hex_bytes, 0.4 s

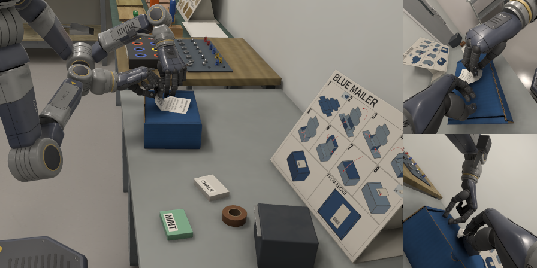R -96 536 1293, 72 68 14, 57 -69 45, 0, tips 15 44 123, 23 52 125, 6 51 124, -10 43 56, -22 42 51. L -72 557 1371, 1 100 0, -44 1 90, 9, tips 15 -35 124, 24 -59 125, 7 -59 125, -9 -40 66, -21 -39 60. Base. Camera 649, 3 45 89, 100 -7 0

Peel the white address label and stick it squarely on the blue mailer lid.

781908759800800800FFF800800800800800800800800800800800800800800800800800800800800800E2F8008008007F380E7FF800800800800800800800800800800800800
